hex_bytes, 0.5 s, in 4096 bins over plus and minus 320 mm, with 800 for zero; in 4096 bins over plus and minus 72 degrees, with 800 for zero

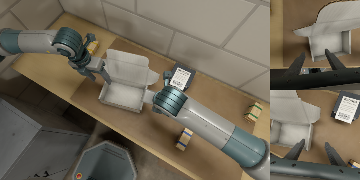R 71 613 187, -8 95 30, 95 16 -26, 76. L -171 602 284, 16 99 -4, 95 -17 -26, 76. Base. Camera 764, -1 93 36, 100 1 0

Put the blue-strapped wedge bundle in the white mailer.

80C8317CC84679581067B7EC79E7E17DB7FF80068F800800800
